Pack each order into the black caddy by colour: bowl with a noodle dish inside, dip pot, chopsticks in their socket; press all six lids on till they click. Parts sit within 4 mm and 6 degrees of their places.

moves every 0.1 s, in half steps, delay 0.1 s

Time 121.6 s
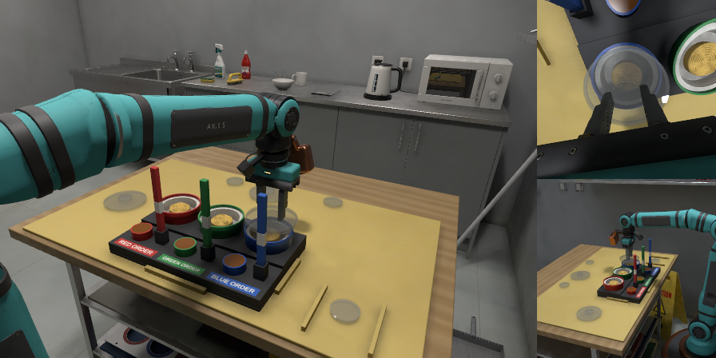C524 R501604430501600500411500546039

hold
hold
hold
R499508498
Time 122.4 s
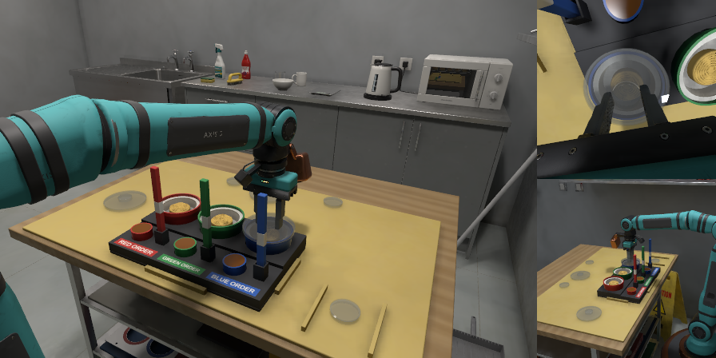C524 R500608429500600500411500546039

R499530498
R499530498
R499526498
R499516498
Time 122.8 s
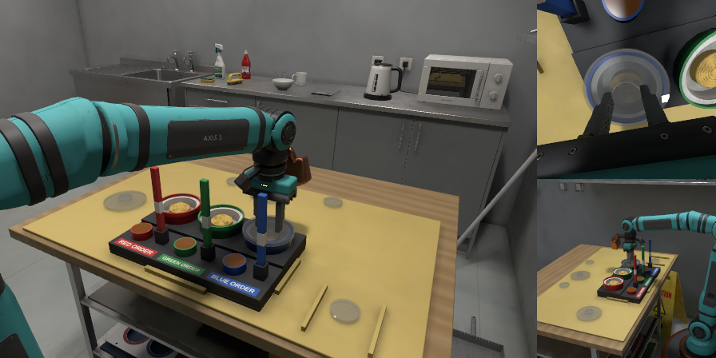C524 R500610429501600501411500546039

R499506498
R499496498
R499488498
R499486498
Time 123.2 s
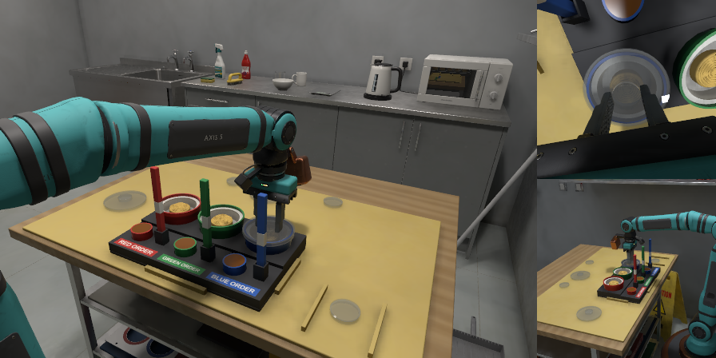C524 R500610429500600500411500546039

hold
hold
hold
hold
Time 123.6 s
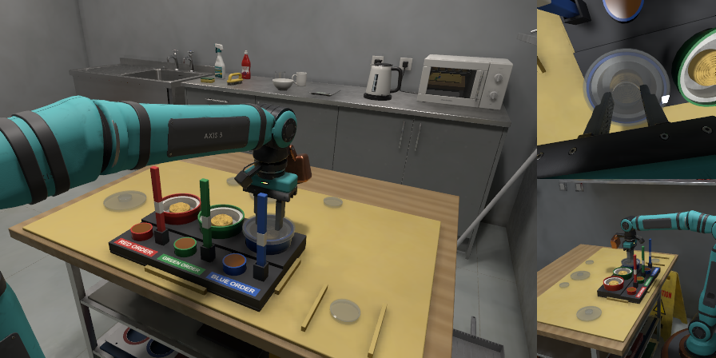C524 R500609429500600500411500546039

R499500498
R499506498
hold
R499502498500500500513
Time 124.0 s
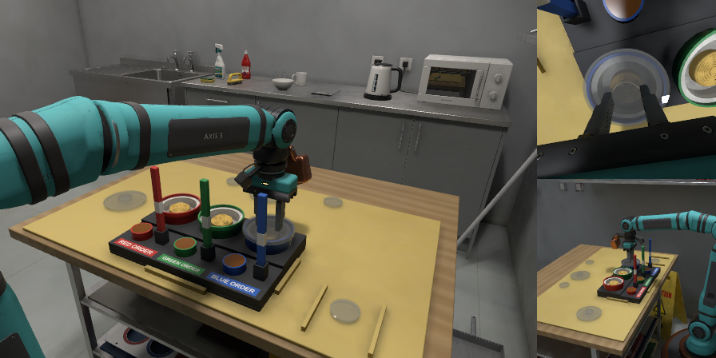C524 R500609429500600500411500546039

hold
hold
hold
hold
